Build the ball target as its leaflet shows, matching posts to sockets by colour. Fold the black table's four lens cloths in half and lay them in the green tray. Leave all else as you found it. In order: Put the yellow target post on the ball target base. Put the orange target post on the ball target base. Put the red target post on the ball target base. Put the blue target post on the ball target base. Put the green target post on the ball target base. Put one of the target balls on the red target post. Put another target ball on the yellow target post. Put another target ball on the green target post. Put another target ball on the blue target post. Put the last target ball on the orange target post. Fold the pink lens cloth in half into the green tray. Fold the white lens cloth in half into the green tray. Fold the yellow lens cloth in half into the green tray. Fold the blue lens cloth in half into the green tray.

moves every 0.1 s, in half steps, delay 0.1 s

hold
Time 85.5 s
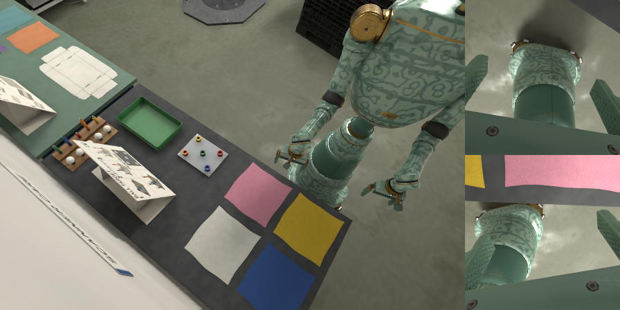C562 R576767382500600500406500535110e621716439 L674773346500600501406500534110e720715401

R500498500 L500498500
Re498508502 Le498508502
R500500500 L500500500
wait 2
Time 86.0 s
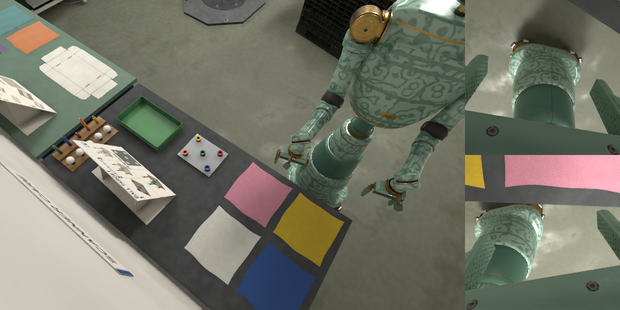C562 R576767381500600500406500535110e620718439 L674773346500600501406500534110e720716401

hold
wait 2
R493500505501498504500
R479502515504492511500
R459504527511486520500
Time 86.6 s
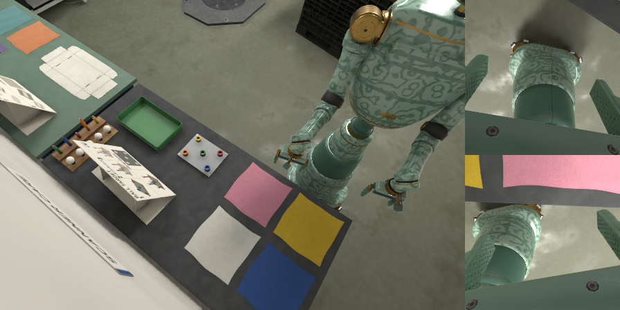C562 R574767383496600501405496532110e620718440 L674773346500600501406500534110e720716401

R438506538517478529500e491510515
R420500549524470539500e493510519
R402490558530462548500e492508525
R387474563541454556500e488504532
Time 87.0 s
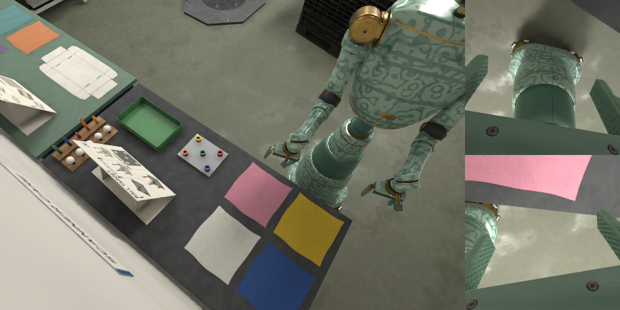C562 R558767392469594513406467509110e618719444 L674773346500600501406500534110e720717401

R379456566552446562500e485506538
R373432561563438566500e484506542
R376406547579430571500e481506547
R390384527594426576500e481504551
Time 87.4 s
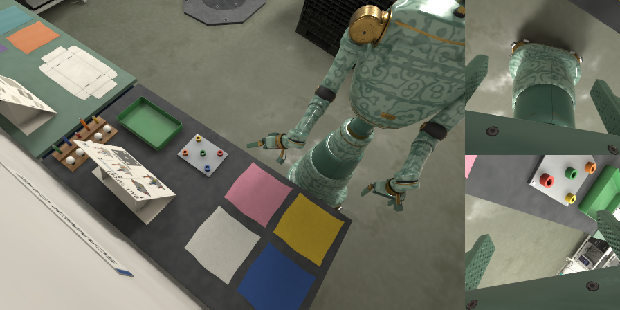C562 R532754405423559525438439451110e614720452 L674773346500600501406500534110e720717401

R415368497608424578500e478502555
R447362466622424580500e475498559
R484368432635428585500e473496562
R526392401646432591500e469492562
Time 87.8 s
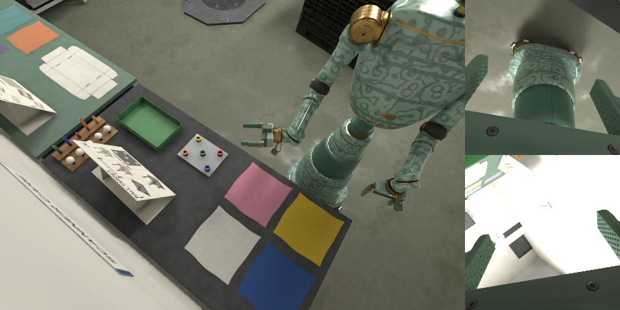C562 R520727399400494497504494400110e609720464 L674773346500600501406500534110e720717401

R561424375645434597500e459486560
R581446354627430596500e432474549
R588460347607426586500e402460536
R594482358596426578500e384446526
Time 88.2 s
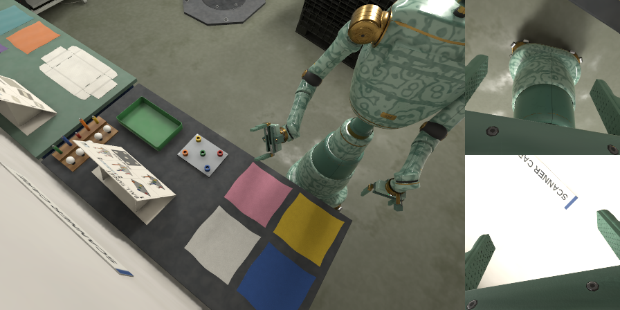C562 R534713370433468432515583446110e597716473 L674773346500600501406500534110e720717401

R599514390594428580500
R593546431592430579500
R571552468584436566500
R541536495572446541500
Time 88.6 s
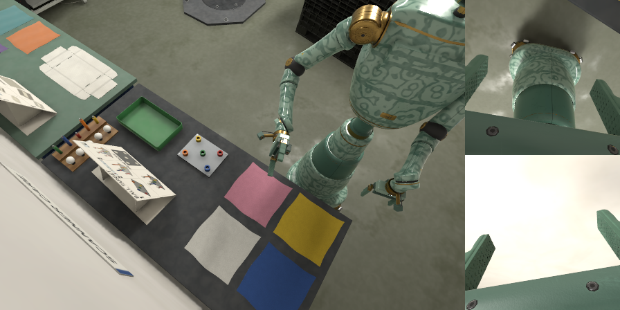C562 R551719353479497402480598501110e580706476 L674773346500600501406500534110e720717401

R519524518565456524500e392378499
R501522543564466517500e408370502
R488524569564472515500
R475520593567478514500
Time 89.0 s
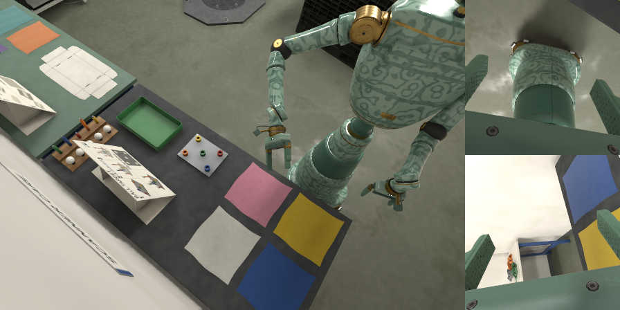C562 R553724358503541409458583536110e560684477 L674773346500600501406500534110e720717401

R464516611567484512500e458372519
R455508626565490511500e472378519
R449500637561496511500
R450490644557502508500
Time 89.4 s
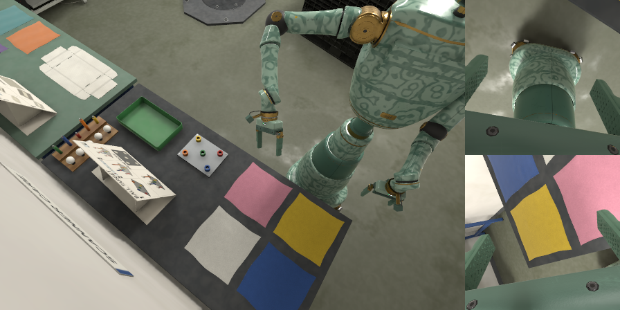C562 R544727385504580441446552566110e550651482 L674773346500600501406500534110e720717401

R456480645554506505500e507400532
R461472641550508503500e514416535
R468468636547510500500
R478466626541510499500
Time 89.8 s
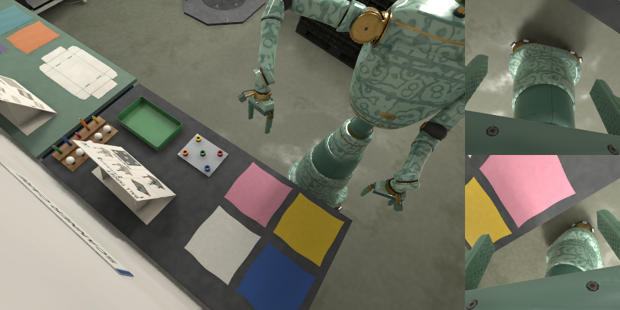C562 R536723411499595468448527581110e551636487 L674773346500600501406500534110e720717401

R484466613535510498500e523442529
R491466598529510497500e523456529
R496470582523510496500e520462522
R498476567519510497500e518468515
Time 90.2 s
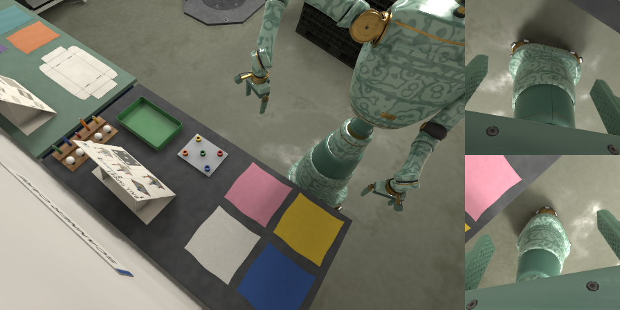C562 R533717433499600491455508589110e556624493 L674773346500600501406500534110e720717401

R501482549514508498500e512478510
R503486531511504498500e509488508
R502492514
hold
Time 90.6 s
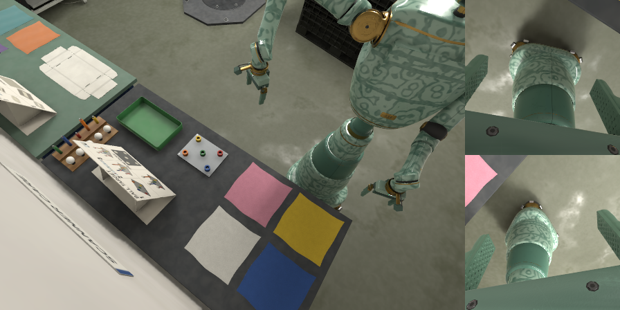C562 R533714442500600500459500591110e559618496 L674773346500600501406500534110e720717401

hold
hold
Le512500492
Le531498473
Le546496459
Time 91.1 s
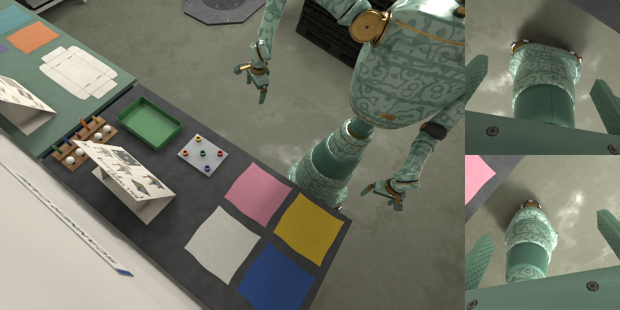C562 R533714442500600500459500591110e559618496 L674773346500600501406500534110e720717401

Le547492451
Le546486447
Le544480445
Le541476442
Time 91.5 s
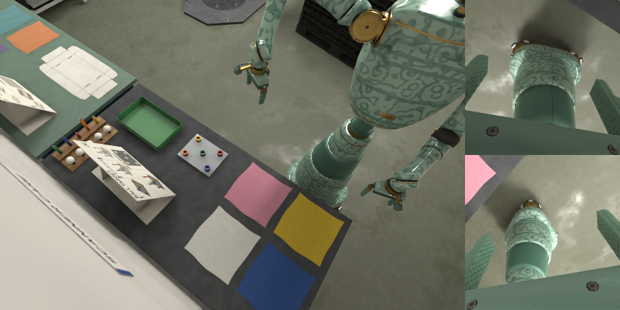C562 R533713442500600500459500591110e559618496 L674773346501600500406500534110e732714388

L504498501e538474446
L520486500e543482463
L541474499e551492485
L565460497
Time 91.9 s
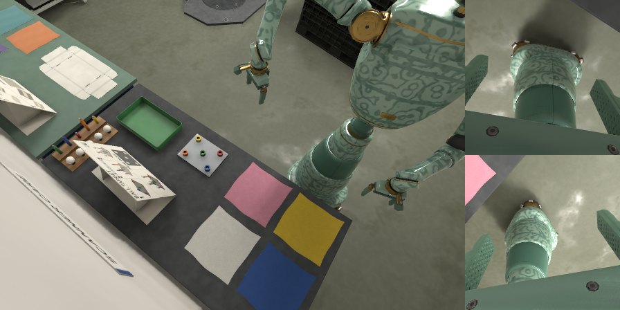C562 R533714442500600500459500591110e559618496 L676772346501600500406500534110e738711381

L582450498
L588446497
L588446495
L590446496
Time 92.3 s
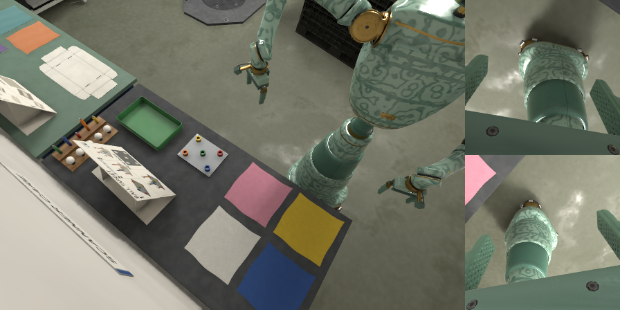C562 R533713442500600500459500591110e559618496 L693761346500600500406500534110e758708381

L590446496
L590446496
L590444496
L590444496
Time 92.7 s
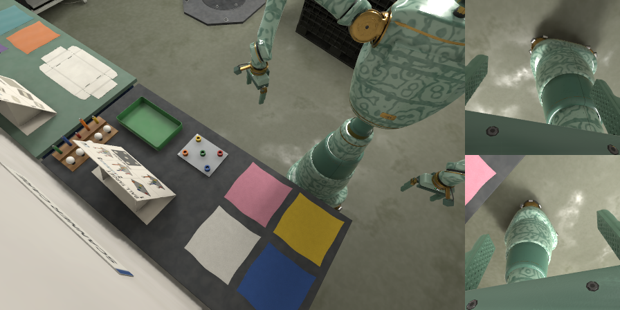C562 R533714442500600500459500591110e559618496 L709751345500600500406500534110e771702381

L590446496e575446511
L584450497e569448514
L576454497e561448513
L560464496
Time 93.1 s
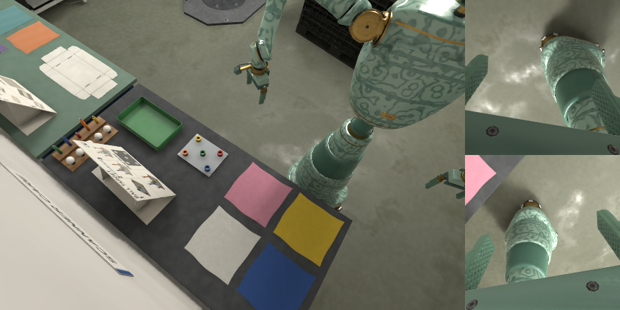C562 R533714442500600500459500591110e559618496 L729739344500600500406500534110e791689384

L543472497
L523484498
hold
L502500500
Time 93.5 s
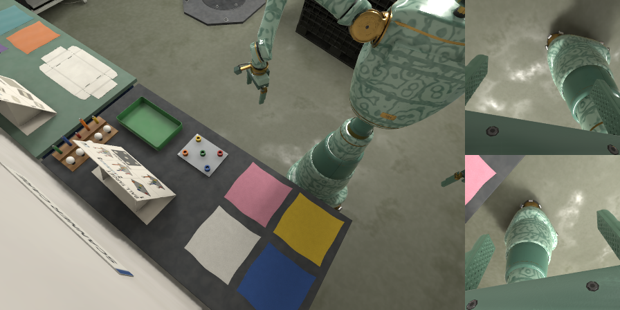C562 R533713442500600500459500591110e559618496 L737734344500600501406500534110e796684385

hold
hold
R500504502 L500504500e503494494
R500514502e499502492 L500514500e508490489
R500524500e500510488 L500526500e511494486
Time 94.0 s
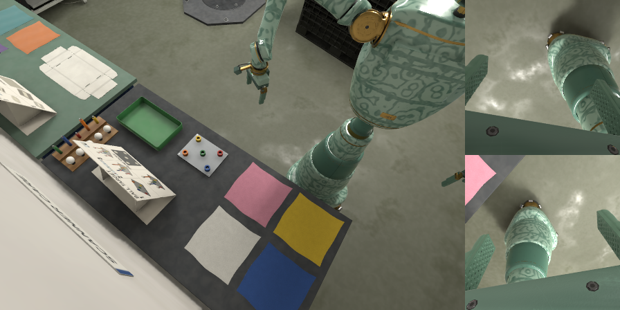C562 R533714442500600500459500591110e559618496 L737734344500600501406500534110e796683384

R500534498e500520488 L500534500e511506486
R500544498e500530488 L502544500e508518487
R500552500e498536486 L502552500e506526491
R500554502e498538487 L500554500e503530492
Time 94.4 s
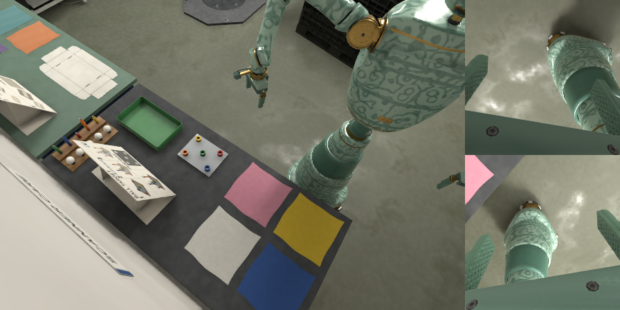C562 R533723442500600500459500591110e559625492 L737743344500600501406500534110e798686381

R500548502e500536490 L500548500e503530492
R500542500e501536492 L500542500e503532492
R500544500e499538492 L500544500e503534494
R500542500500502500500e499536492 L500544500e501534494
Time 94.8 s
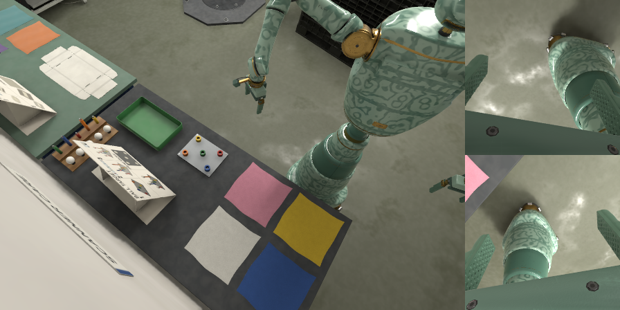C562 R533733442500600500459500591110e559632491 L737754344500600501406500534110e799693380

R500540500e501532492 L500540500e503532494
R502540500e501534492 L500540500e503534494
R502544500e499536492 L500544500e501534494
R500542500e499534492 L500542502e501534494
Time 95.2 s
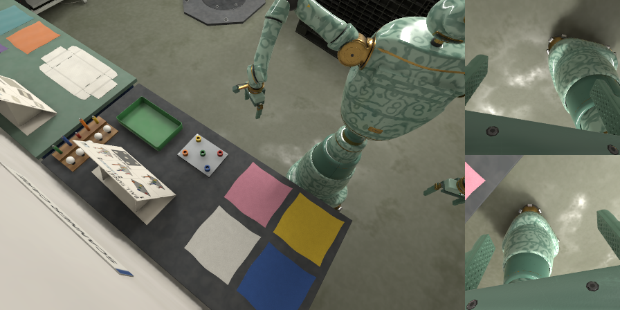C562 R533741442500600500459500591110e559638489 L737762343500600501406500534110e799698379

R500538500e501532492 L500538502e503532494
R500538500e501532492 L500538500e503532494
R500540500e501534492 L502540500e501534494
R500542502e500534490 L502544500502500500500e501536494
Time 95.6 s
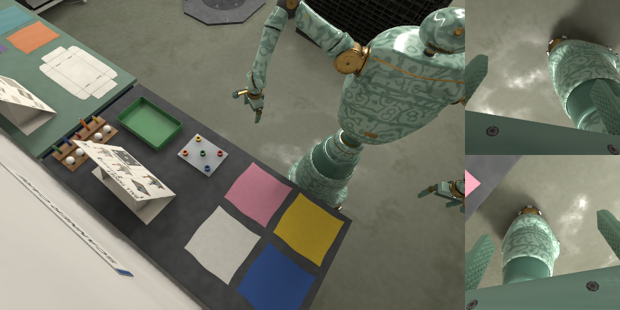C562 R533751442500600500459500591110e559647487 L737771343500600501406500534110e799707377

R500540502e502532490 L500542500e501534492
R500540500e502534490 L500540500e501532492
R500542500e502534490 L500540500e503532492
R500540500e502532488 L500540500e503534494
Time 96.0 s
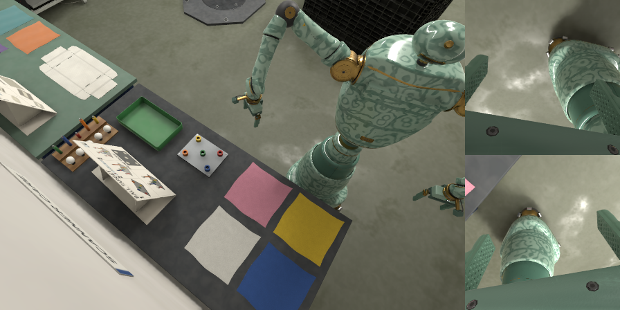C562 R533760442500600500459500591110e559654485 L737780344500600502406500534110e800714376

R500536500e504528489 L500536500e503530494
R502526500e508524491 L500526500e503524492
R502516502e507514495 L500516500498500500500
L500506502
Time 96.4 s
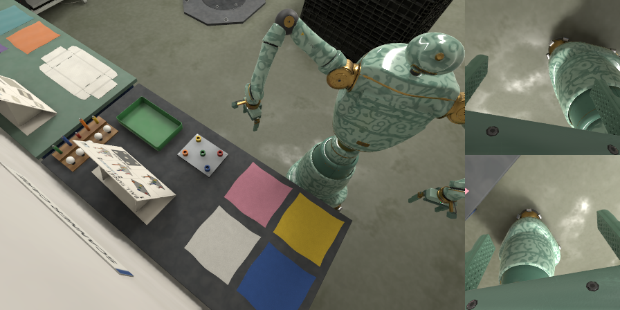C562 R533766442500600500459500591110e561659483 L737787343500600501406500534110e800719374

hold
hold
hold
hold
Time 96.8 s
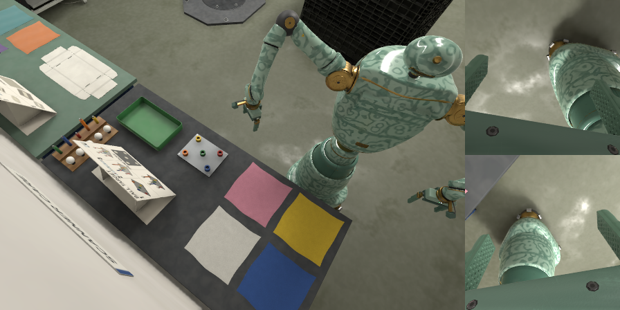C562 R533767442500600500459500591110e561659483 L737787344500600501406500534110e800719375

hold
B500498500
B499496501
B498494502
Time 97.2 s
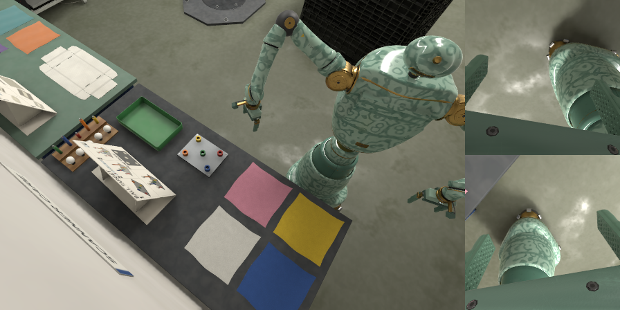C562 R533767442500600500459500591110e560659483 L737787344500600501406500534110e800719375

B498491503
B498489504
B497486504
B496484505
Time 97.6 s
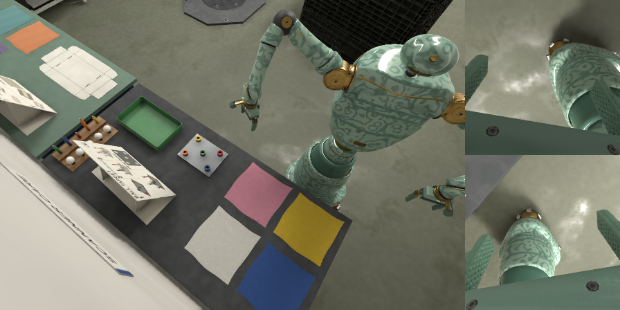C562 R529767443500600500458500591110e556659484 L734787346500600501406500533110e797719379

B496482506
B495479507
B494476507
B494474508
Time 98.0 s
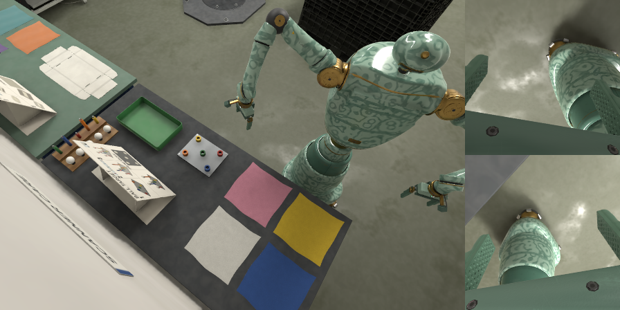C562 R523767445500600500457500590110e547659487 L729788352500600501405500531110e791719386

B494473508
B494471509
B493468510
B492466511
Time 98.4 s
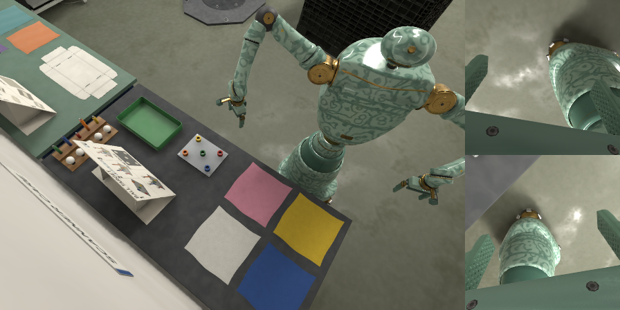C562 R513767447500600500454500589110e536659490 L721788359500600501404500529110e781719395

L500498502 B492464511
B492462512
B491460512
B491459513
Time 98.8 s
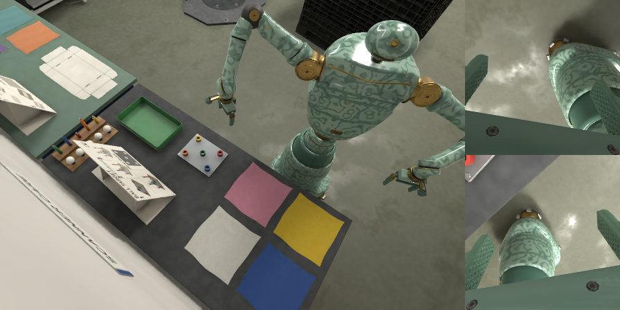C562 R499767450500600500451500587110e521659493 L711787369500600501403500526110e770719407

B491458513
B490456514
B490454514
B490453514
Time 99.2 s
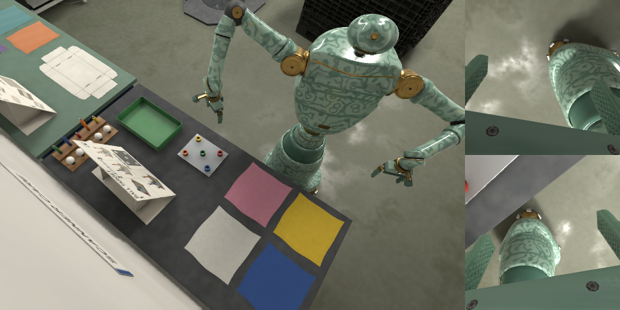C562 R484767452500600500448500585110e503659497 L698787380500600501402500522110e755719421

B489452515
B489451516
B489450516
B489449515
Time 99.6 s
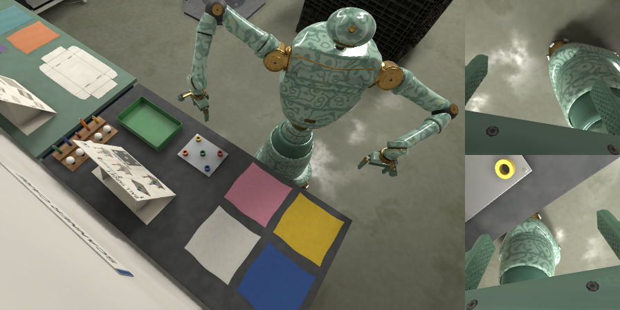C562 R466767455500600500444500583110e483659500 L683787392500600501402500517110e739719435

B488448516
B488448516
B489448516
B489447516
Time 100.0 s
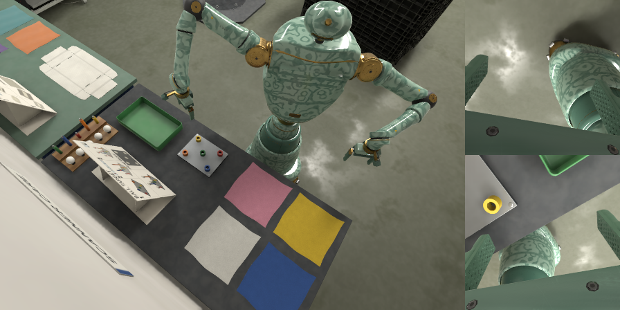C562 R447767457500600500441500580110e462659502 L667787404500600501401500513110e720719449

B488446517
B488446517
B488446517
B488447517
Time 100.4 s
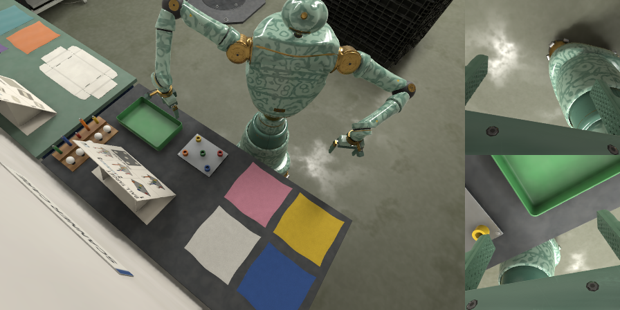C562 R427767457500600500437500577110e440659503 L649787415500600501400500508110e700719463

B489447517
B489447516
B488447516
B488448516
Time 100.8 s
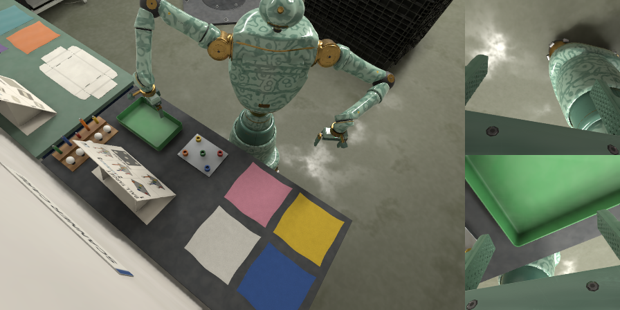C562 R407767456500600500433500574110e418659503 L632787425500600501400500503110e680719476

B489448516
B489449516
B489450515
B489451515
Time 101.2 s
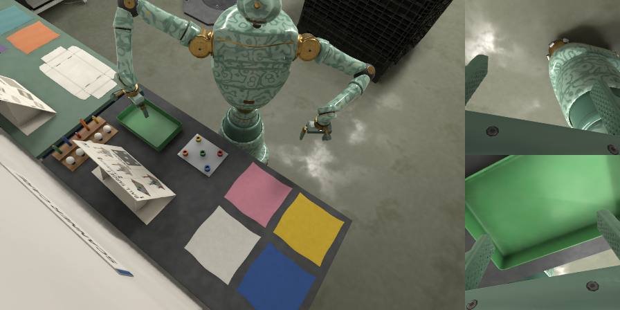C562 R388767455500600500430500571110e397659503 L614787435500600501400500498110e660719487

B490453515
B490454515
B490455514
B490456513
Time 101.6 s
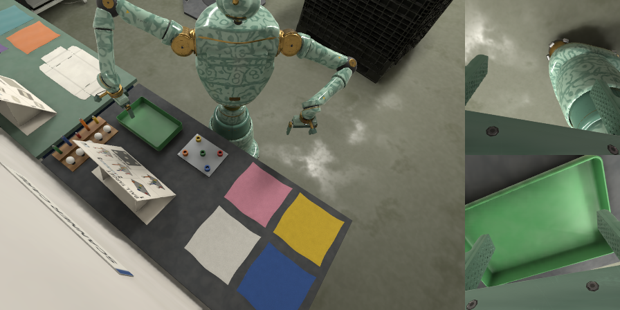C562 R371767453500600500427500568110e378659501 L597787442500600501400500494110e641719497

B491458513
B491459513
B491461512
B492463511
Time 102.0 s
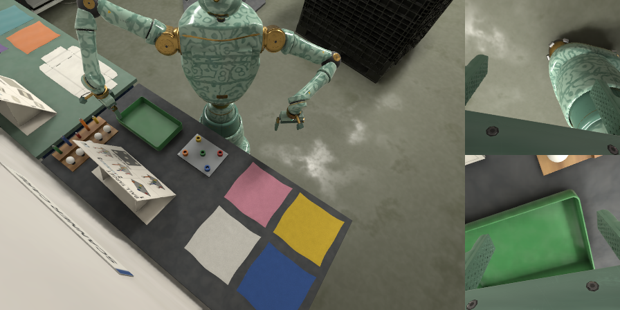C562 R356767451500600500424500565110e361659499 L582787449500600501400500490110e624719505

B492465511
B492467511
B493469510
B494470509
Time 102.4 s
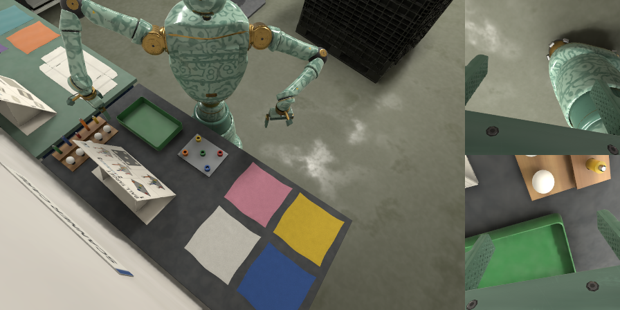C562 R343767448500600500422500563110e348659497 L570787454500600501401500487110e611719511

B494472508
B494475507
B495478507
B495480507
